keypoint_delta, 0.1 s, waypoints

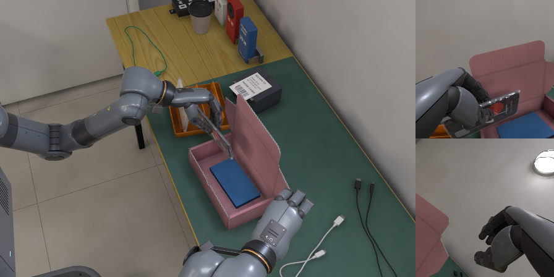R 162 836 467, 41 67 62, 44 -74 51, 22, tips 17 27 123, 25 66 125, 6 66 124, -14 66 121. L 14 931 755, 44 85 -30, -83 27 -48, 5, tips 17 -34 123, 24 -57 125, 6 -56 124, -13 -54 121. Base. Camera 1861, 0 79 61, 100 0 0

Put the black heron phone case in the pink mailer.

R500500500502497503498504498t500500500i500499500m500501500r500500500 L509517440538485515527480507t501487496i499507498m500502499r500503499 B500500501
